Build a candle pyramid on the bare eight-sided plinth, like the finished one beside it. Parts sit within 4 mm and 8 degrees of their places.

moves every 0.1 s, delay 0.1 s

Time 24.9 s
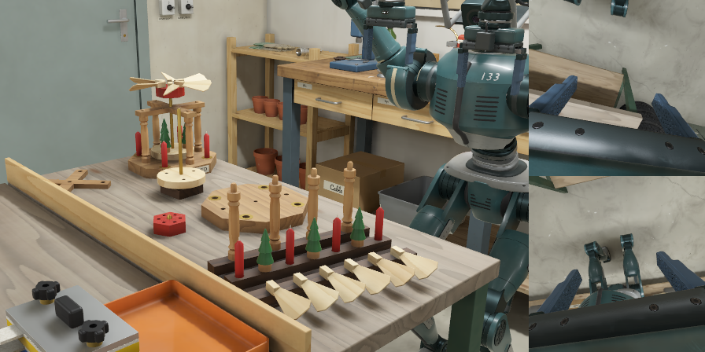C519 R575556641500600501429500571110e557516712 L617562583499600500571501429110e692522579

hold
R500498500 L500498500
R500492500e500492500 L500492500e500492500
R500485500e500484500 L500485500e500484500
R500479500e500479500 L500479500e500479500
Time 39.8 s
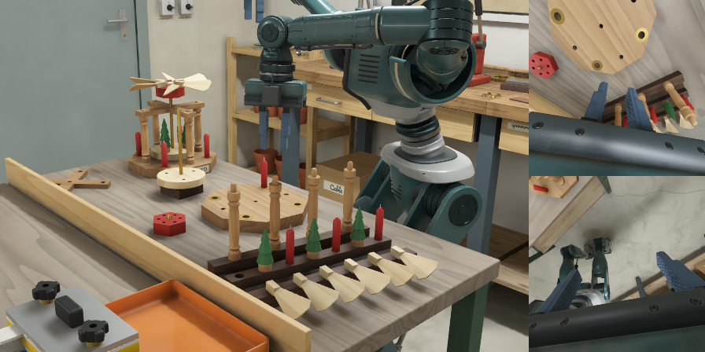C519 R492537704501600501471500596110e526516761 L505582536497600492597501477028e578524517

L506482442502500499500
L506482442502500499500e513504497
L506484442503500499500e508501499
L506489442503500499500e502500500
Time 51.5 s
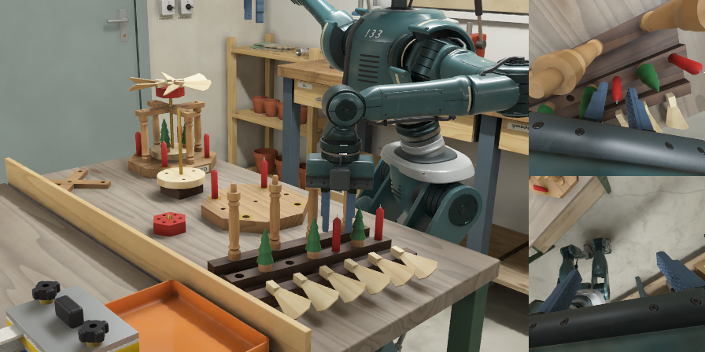C519 R492537704501600501471500596110e526516761 L532609501500600499600500490028e606547513

L500503500500500500472
L500500500
hold
hold
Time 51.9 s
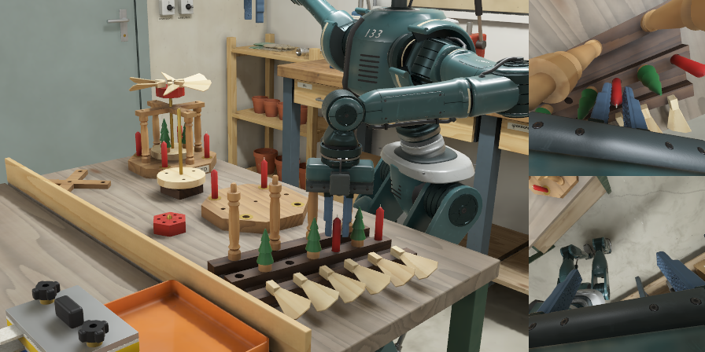C519 R492537704501600501471500596110e526516761 L532611501500600499600500490014e606547513

hold
hold
L500498500
L500490500
L500480500
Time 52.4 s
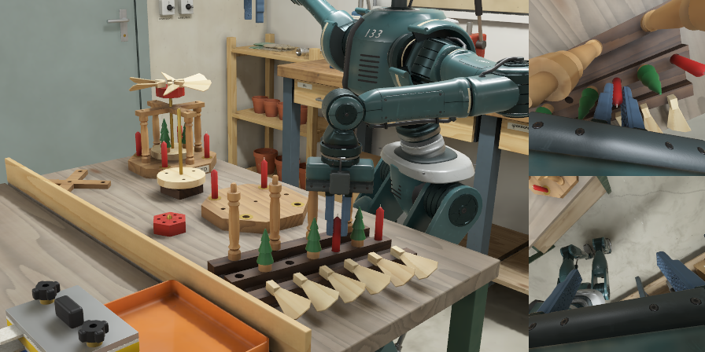C519 R492537704501600501471500596110e526516761 L532610501500600499600500490013e606547513

L500471500
L500464500
L500454500
L500445501
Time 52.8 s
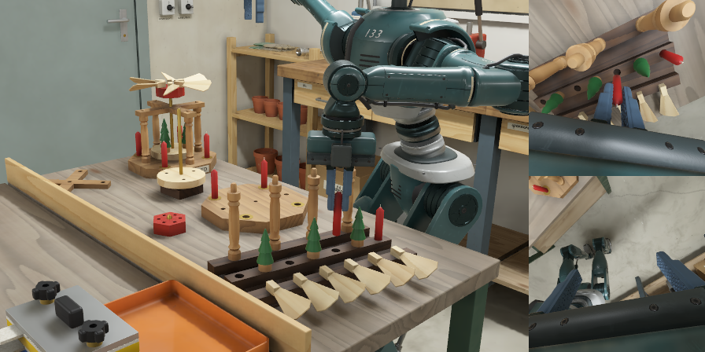C519 R492537704501600501471500596110e526516761 L532593501499600499600501491013e606546513

L498443507
L496445516e487483500
L492460531500501499500e486482500
L488477545e486485500
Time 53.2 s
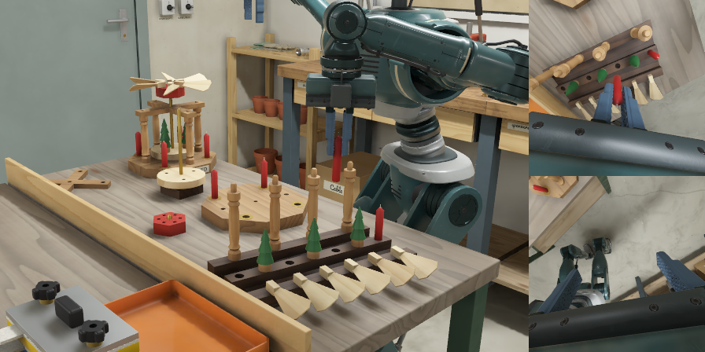C519 R492537704501600501471500596110e526516761 L530571508499600500600501490013e601540512

L486498553500501500500e486489500
L486511555501501500500e485489501
L486518556501501500500
L486520555501501500500
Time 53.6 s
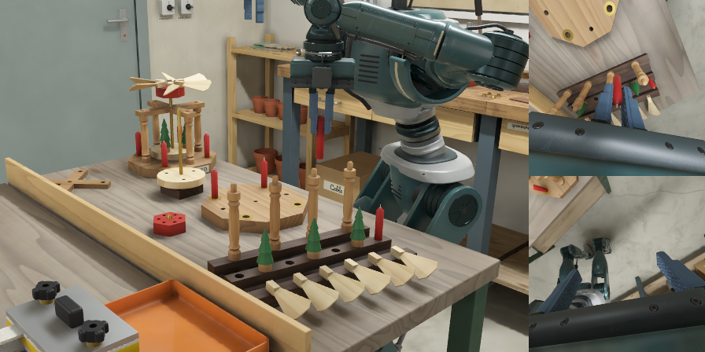C519 R492537704501600501471500596110e526516761 L524572529500600499599500489013e596536512

L486526553501501500500
L487533548
L490542538501501501500
L493547527
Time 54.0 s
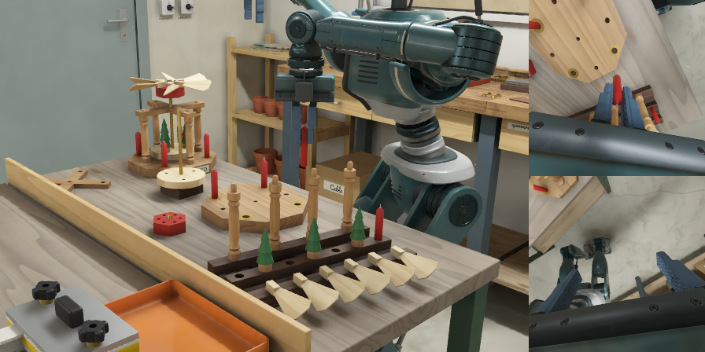C519 R492537704501600501471500596110e526516761 L518584550500600499599500488013e585532513

L496544516e486506501
L498536507
L499523502
L500512500
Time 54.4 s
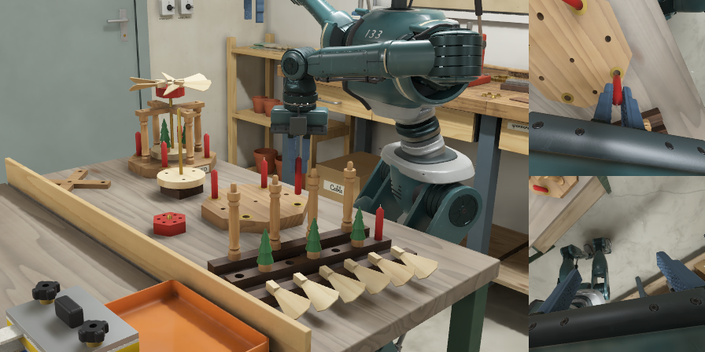C519 R492537704501600501471500596110e526516761 L517601556500600500599500487013e579535514

L500505500
hold
hold
hold
L500503500
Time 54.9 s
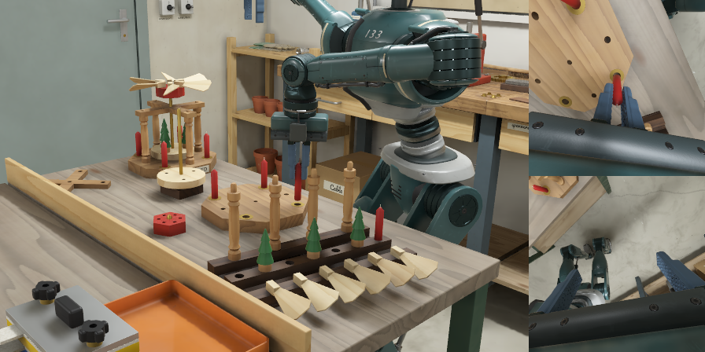C519 R492537704501600501471500596110e526516761 L517603556499600500599501487013e578536514

L500506500
L500508500
L500508500
L500509500
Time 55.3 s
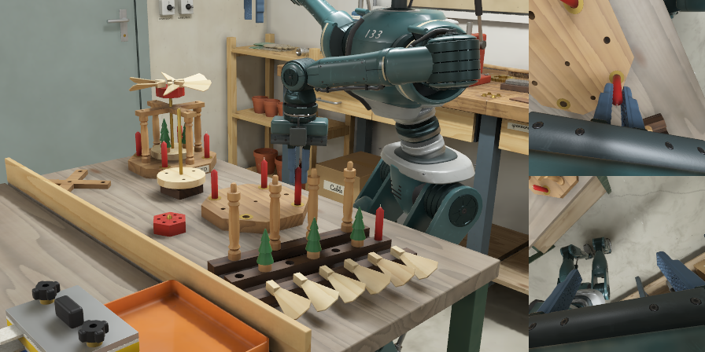C519 R492537704501600501471500596110e526516761 L517605556499600500599501487013e578536514

L500510500
L500511500
L500511500
L500508500
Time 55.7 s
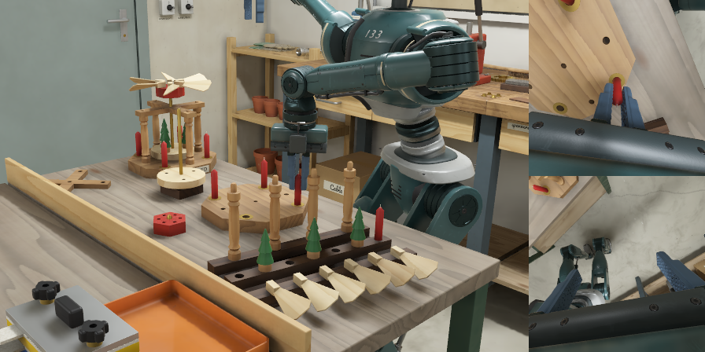C519 R492537704501600501471500596110e526516761 L517609556499600500599501487013e577538514

hold
hold
L501503500
L501501500500500500511
hold
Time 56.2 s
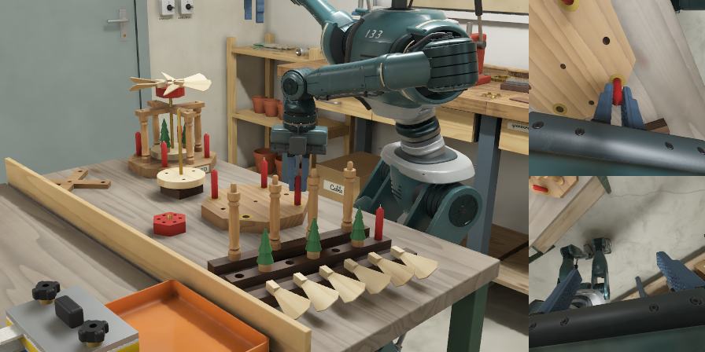C519 R492537704501600501471500596110e526516761 L517610556499600500599501487014e577538514

L500500500
hold
L500497500
L500487500
L500475499
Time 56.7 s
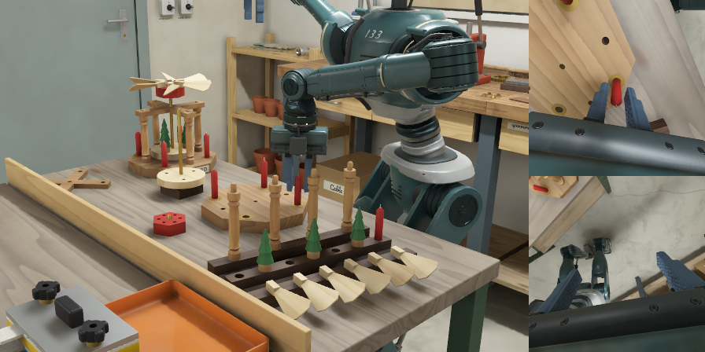C519 R492537704501600501471500596110e526516761 L517609556499600500599501487024e577538513

L503461495500499500500e511488500
L508453490500498500500e519488499
L519455478500495500500
L529463465500492499500
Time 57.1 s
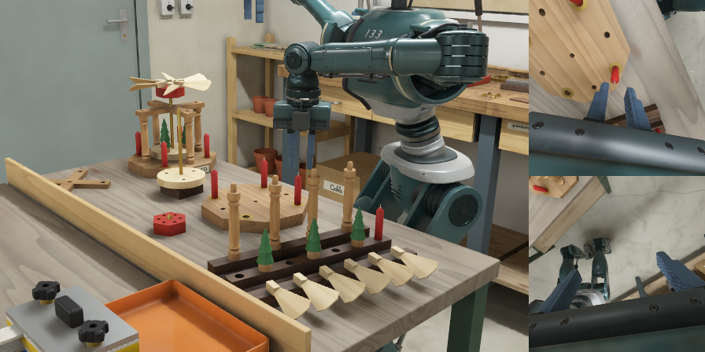C519 R492537704501600501471500596110e526516761 L518594554499600500599501488024e582534513

L535470457500490499500
L537475455500489500504
L537477454500489500500
L538480453500489499500
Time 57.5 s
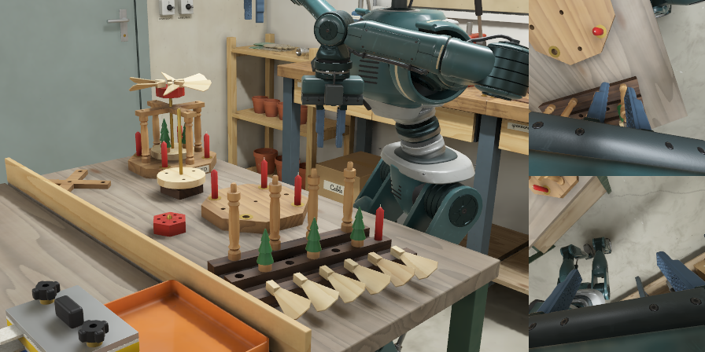C519 R492537704501600501471500596110e526516761 L532580537499600500600501502026e602541512

L537495454500489499500
L534512457499490499500
L525533469499492499500e527527511
L514548483e524519511
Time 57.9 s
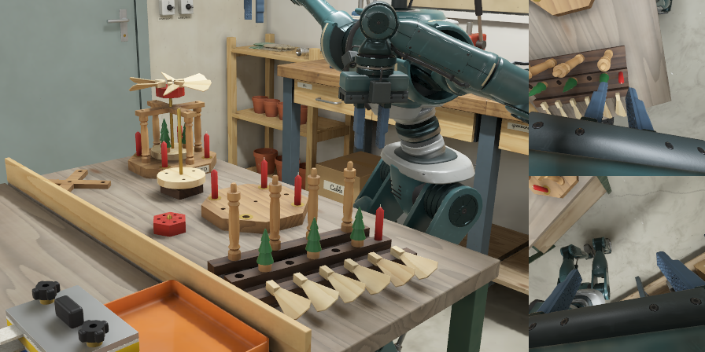C519 R492537704501600501471500596110e526516761 L550579517499600500598501519028e620556517

L506546493499498499500
L502534498
L500521500500500500500
L500511500
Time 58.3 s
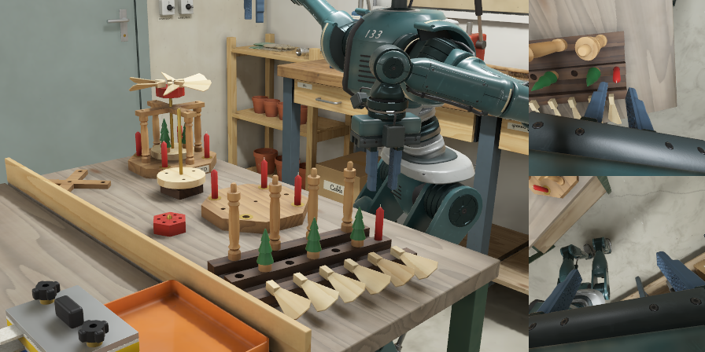C519 R492537704501600501471500596110e526516761 L552596514500600500598500522028e625558519

hold
hold
hold
L500509499
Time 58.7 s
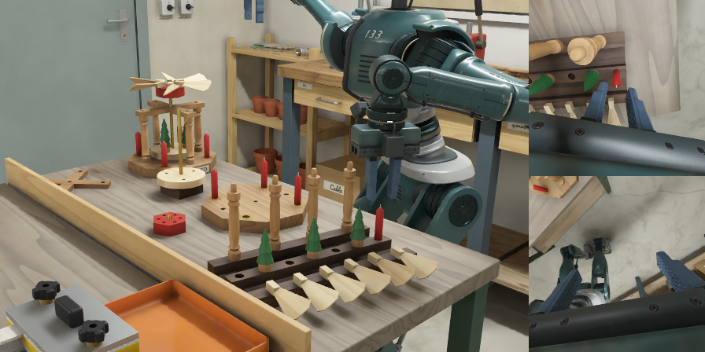C519 R492537704501600501471500596110e526516761 L552598514500600500598500521028e626559520

L500519499
L500523500
L500522500
L500519500
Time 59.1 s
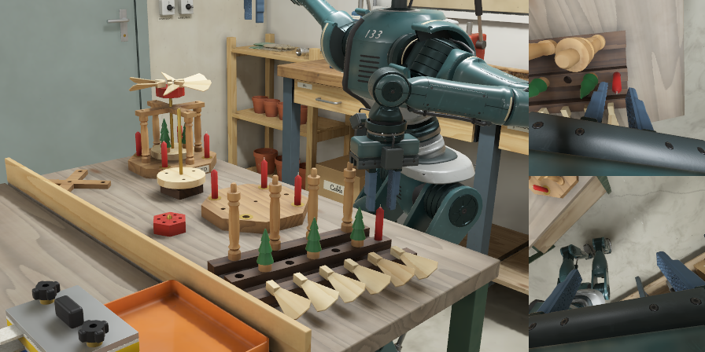C519 R492537704501600501471500596110e526516761 L552604514500600500598500521028e627559520

L500514500
L500508500
L500502500500500500472
hold
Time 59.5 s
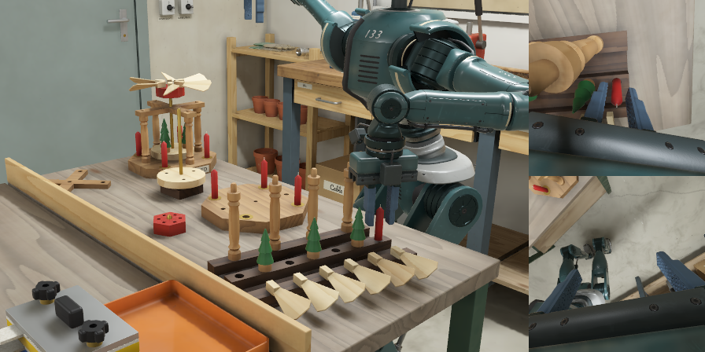C519 R492537704501600501471500596110e526516761 L552611514500600500598500521028e627558520

hold
hold
L500498500
L500489500
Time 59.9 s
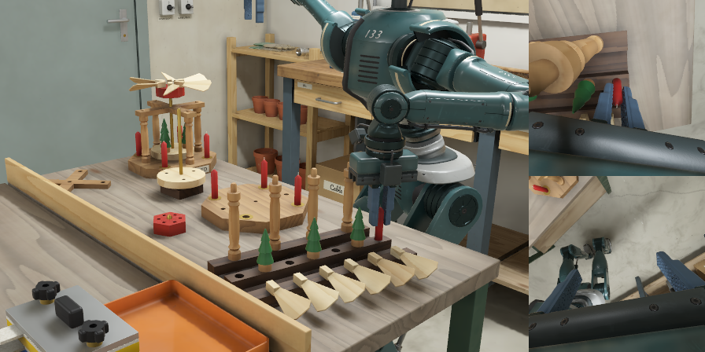C519 R492537704501600501471500596110e526516761 L552610514500600500598500521013e627558520

L500478500e499504500
L499465500
L497455500
L490447501
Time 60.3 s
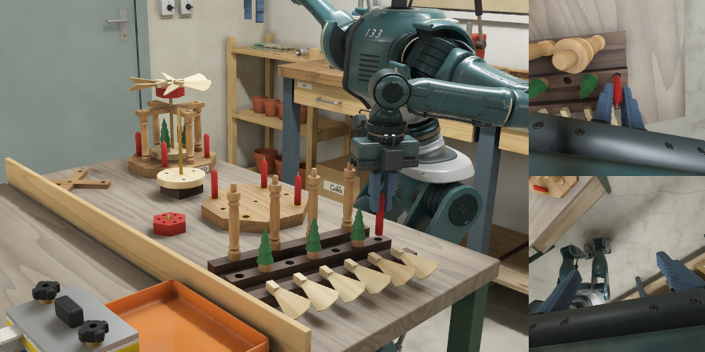C519 R492537704501600501471500596110e526516761 L552601514500600500598500521013e626559520

L481442503
L467447505
L455459507500501500500
L445479513
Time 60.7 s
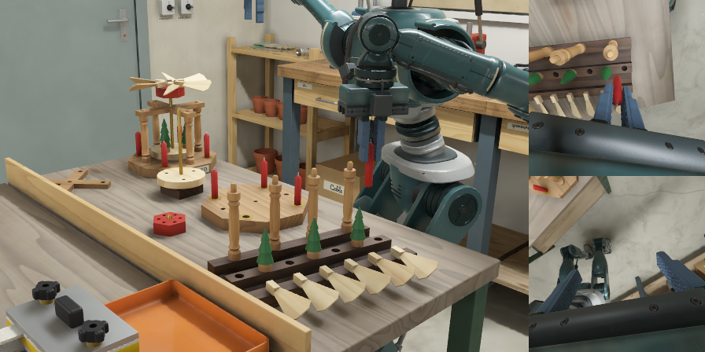C519 R492537704501600501471500596110e526516761 L544578515500600500598500522013e614550514

L441499519500501500500
L444518524e453477500
L448529527500501501500e456484503
L450533528e455488506
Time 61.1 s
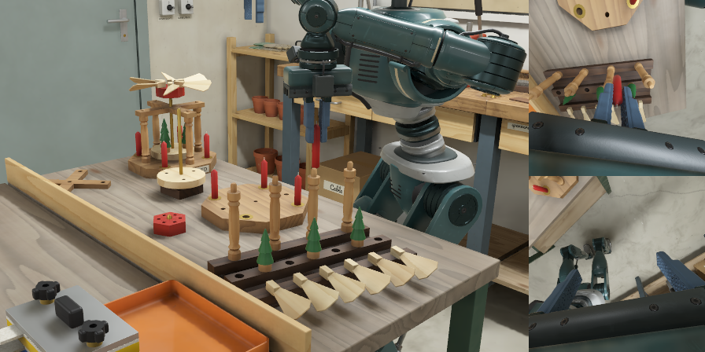C519 R492537704501600501471499596110e526516761 L520575522501600500598499520013e592537512

L451535528500501501500
L453536527
L458536524500501501500
L472534515
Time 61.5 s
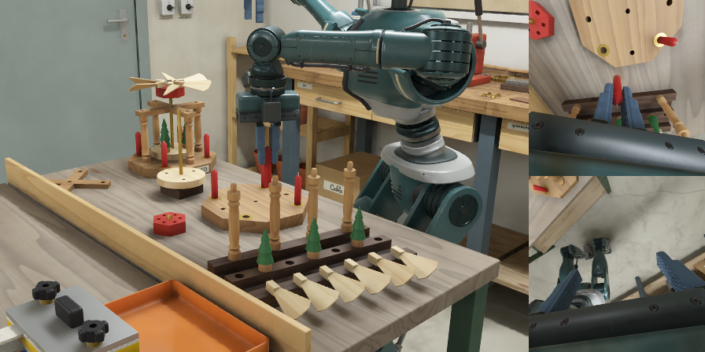C519 R492537704501600501471500596110e526516761 L499590534500600500598500519013e572533516

L486530507
L496521502
L499512500
hold
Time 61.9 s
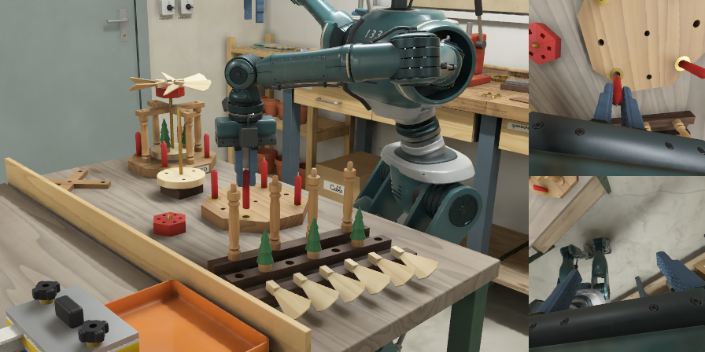C519 R492537704501600501471499596110e526516761 L491602538500600500598500518013e563536518

L501502499
hold
hold
L500503500
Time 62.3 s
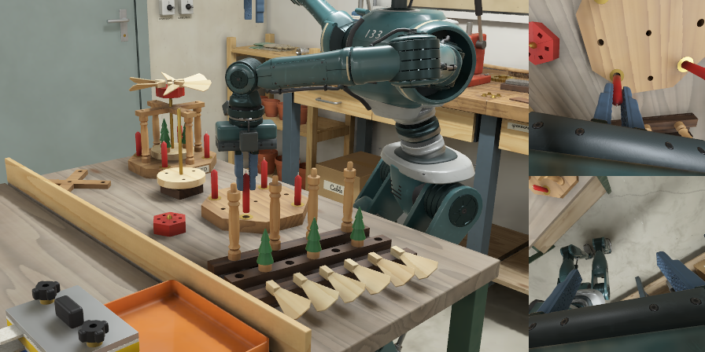C519 R492537704501600501471500596110e526516761 L491603538499600500598501518013e563537518

L500506500
L500508500
L500508500
L500509500
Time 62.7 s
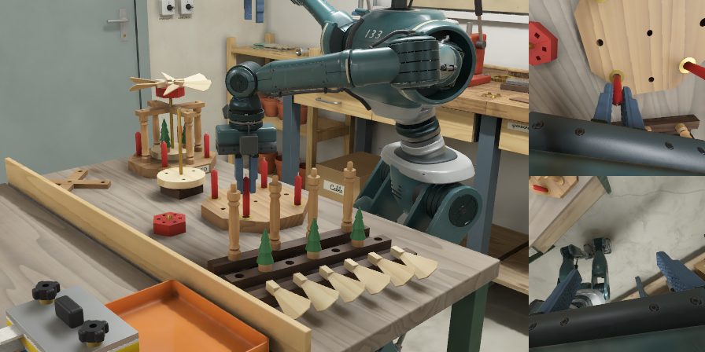C519 R492537704501600501471500596110e526516761 L491605538499600500598501518013e563538518

L500510499
L500512499
L500512500
L500509500
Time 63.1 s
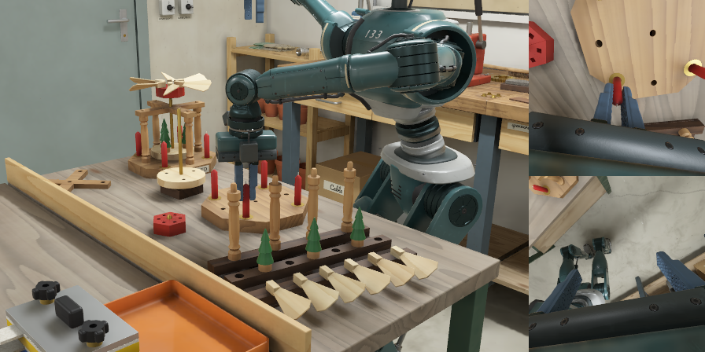C519 R492537704501600501471500596110e526516761 L491609538499600500598501518013e562539518

hold
hold
L501503499
L500502499500500500511
L500501500
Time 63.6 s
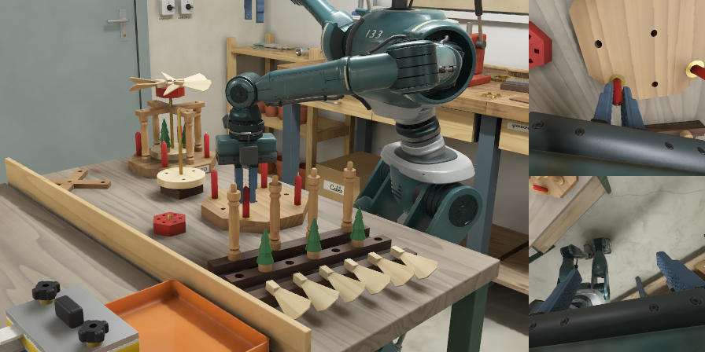C519 R492537704501600501471500596110e526516761 L491610538499600500598501518013e562540518

L500501500
hold
L500498500
L500488500
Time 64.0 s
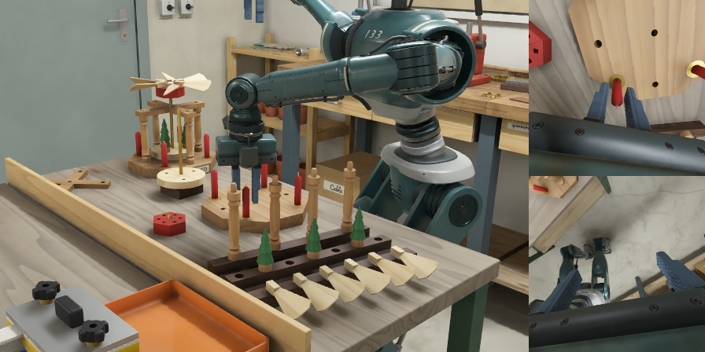C519 R492537704501600501471500596110e526516761 L491610538499600500598501518024e562540518

L500477501e502487501
L498465503e501484502
L494457508e496483505
L485458520
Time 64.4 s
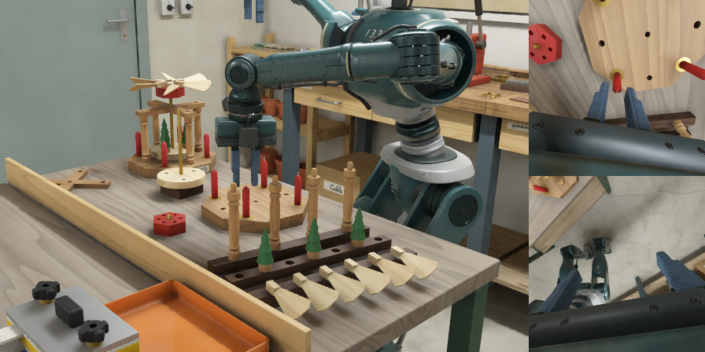C519 R492537704501600501471500596110e526516761 L490596540499600500598501518024e562534519

L476465533
L470474542
L467480545500500500503
L467483546
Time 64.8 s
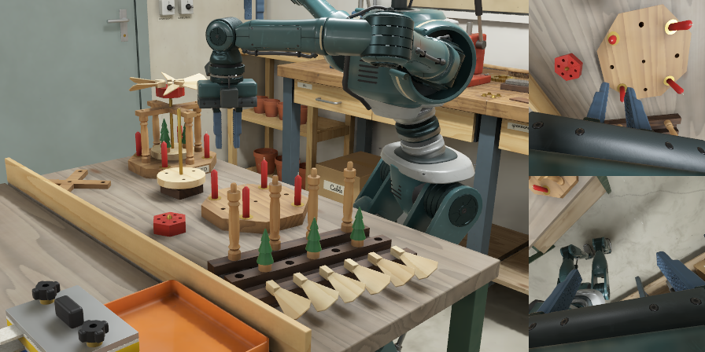C519 R492537704501600501471500596110e526516761 L479585554499600500598501518024e552529525

L467483546
L467483546e465490541
L468483545e467489545
L469483543e470494546
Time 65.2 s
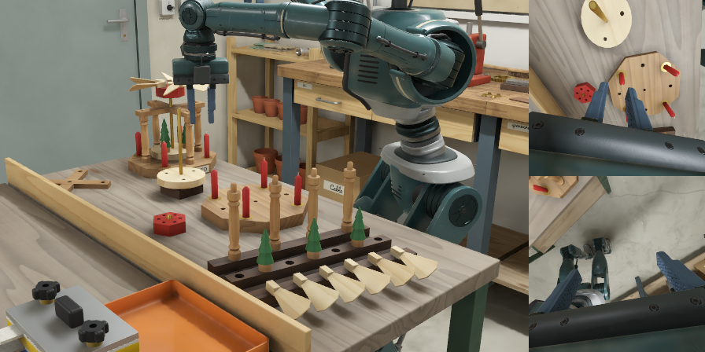C519 R492537704501600501471499596110e526516761 L463576576500600500598500518027e532524546

L471484540
L477488532
L483492523
L491499512
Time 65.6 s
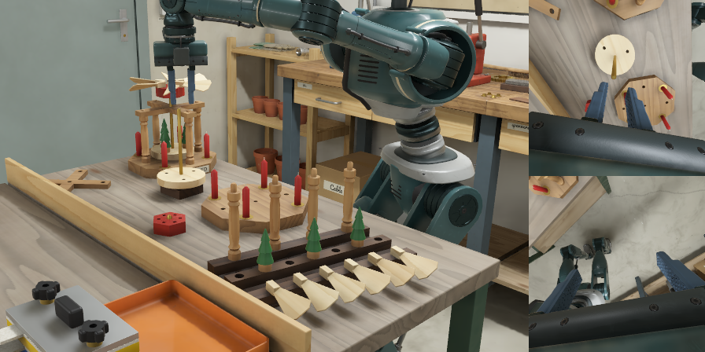C519 R492537704501600501471500596110e526516761 L454571589500600500598500518027e525523560

L497504503
hold
hold
L500500500
